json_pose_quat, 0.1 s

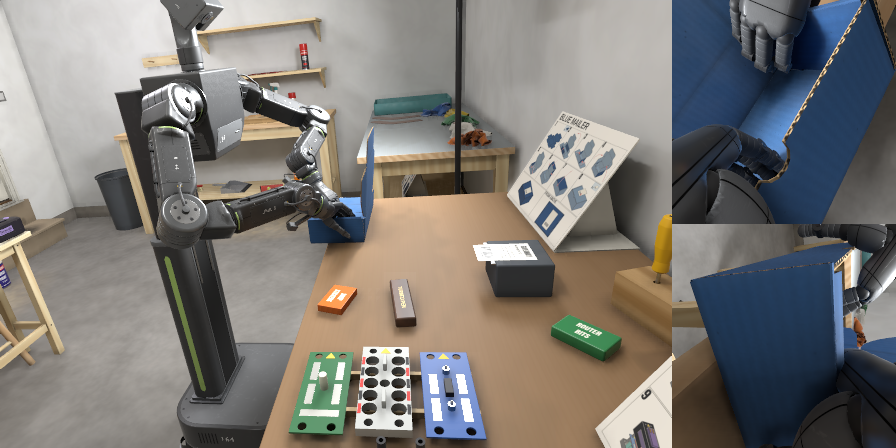R 456 -112 890, 65 -2 -76, -2 100 -4, 16, tips 13 25 104, 17 53 105, 3 53 105, -11 54 102, -23 55 92. L 367 25 878, -9 5 -100, -90 43 10, 70, tips 12 2 104, 17 -81 106, 3 -82 104, -10 -81 102, -23 -81 89. Base. Camera 619 -1187 1360, -16 91 -38, 99 14 -10
{"right": {"position": [0.456, -0.112, 0.890], "rotation": [0.343, -0.016, 0.939, -0.014], "gripper": 0.016, "thumb": [0.013, 0.025, 0.104], "index": [0.017, 0.053, 0.105], "middle": [0.003, 0.053, 0.105], "ring": [-0.011, 0.054, 0.102], "little": [-0.023, 0.055, 0.092]}, "left": {"position": [0.367, 0.025, 0.878], "rotation": [0.025, 0.530, -0.846, -0.043], "gripper": 0.070, "thumb": [0.012, 0.002, 0.104], "index": [0.017, -0.081, 0.106], "middle": [0.003, -0.082, 0.104], "ring": [-0.010, -0.081, 0.102], "little": [-0.023, -0.081, 0.089]}, "base": [0.000, 0.000, 0.000]}

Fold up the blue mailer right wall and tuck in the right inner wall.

{"right": {"position": [0.458, -0.113, 0.888], "rotation": [0.344, -0.017, 0.939, -0.013], "gripper": 0.014, "thumb": [0.013, 0.027, 0.104], "middle": [0.003, 0.051, 0.105], "ring": [-0.011, 0.051, 0.102], "little": [-0.023, 0.052, 0.092]}, "left": {"position": [0.366, 0.027, 0.869], "rotation": [0.035, 0.530, -0.845, -0.060], "gripper": 0.069, "thumb": [0.012, 0.001, 0.105], "index": [0.018, -0.081, 0.105], "middle": [0.004, -0.081, 0.105]}}
